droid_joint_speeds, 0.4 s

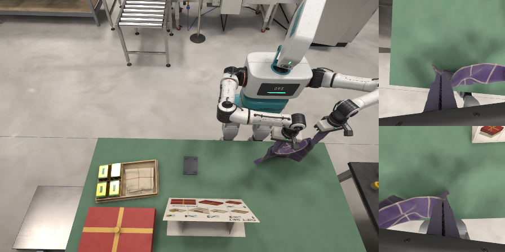R joints 102 16 -86 95 102 -95 91, 422 -15 1055, 1 1 -100, -19 -98 -1, 2. L joints 125 47 -104 116 -67 88 81, 395 182 1098, 8 -2 -100, 25 -97 4, 2. Torso joints 389. Base. Camera 894 -489 2017, -53 1 -84, -1 100 2

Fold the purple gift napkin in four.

[0.26, 0.34, 0.33, 0.69, 0.27, -0.11, 0.37, 0.98, 0.40, 0.25, 0.11, 0.57, 0.12, -0.09, 1.52, 0.96, 0.000, 0.000, 0.000, 0.000]
